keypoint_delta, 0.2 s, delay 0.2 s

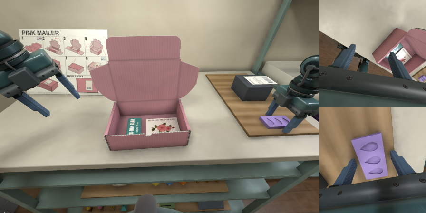R 435 351 354, 0 100 0, 5 0 -100, 77. L -266 217 288, 24 96 15, 80 -28 53, 75. Base. Camera 1237, 0 63 78, 100 0 0

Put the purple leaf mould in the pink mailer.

R500500500501500472499500528 B500500500
